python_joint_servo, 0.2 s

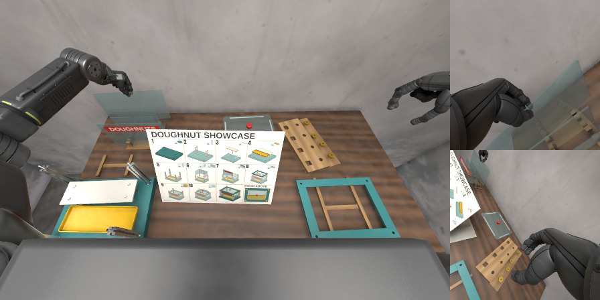R joints 100 101 -80 117 103 -71 -8, 394 -410 386, 0 1 -100, 91 42 0, 40, tips 13 13 105, 20 66 105, 6 65 105, -9 34 56, -18 33 50. L joints 70 53 -70 70 65 -54 21, 657 378 221, 0 0 -100, -100 -2 0, 0, tips 13 -33 104, 19 -44 105, 5 -43 105, -8 -33 49, -18 -33 44. Torso joints 791. Base. Head 0 58. Camera 122 0 666, 52 0 -85, 0 -100 0
right.servo_j([1.743, 1.768, -1.403, 2.049, 1.793, -1.246, -0.138])
right.gripper.move(0.040)
right.move_thumb(0.013, 0.013, 0.105)
right.move_index(0.020, 0.066, 0.105)
right.move_middle(0.006, 0.065, 0.105)
right.move_ring(-0.009, 0.034, 0.056)
right.move_little(-0.018, 0.033, 0.050)
left.servo_j([1.220, 0.921, -1.224, 1.223, 1.136, -0.940, 0.363])
left.gripper.move(0.000)
left.move_thumb(0.013, -0.033, 0.104)
left.move_index(0.019, -0.044, 0.105)
left.move_middle(0.005, -0.043, 0.105)
left.move_ring(-0.008, -0.033, 0.049)
left.move_little(-0.018, -0.033, 0.044)
torso.move(0.791)
base.move(0.000, 0.000, 0.000)
head.move(0.000, 1.018)

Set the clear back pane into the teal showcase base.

right.move_index(0.020, 0.065, 0.106)
right.move_middle(0.006, 0.064, 0.105)
right.move_little(-0.018, 0.033, 0.049)
left.servo_j([1.326, 0.945, -1.188, 1.267, 1.173, -1.085, 0.345])
left.move_thumb(0.015, -0.046, 0.098)
left.move_index(0.018, -0.039, 0.102)
left.move_middle(0.004, -0.036, 0.101)
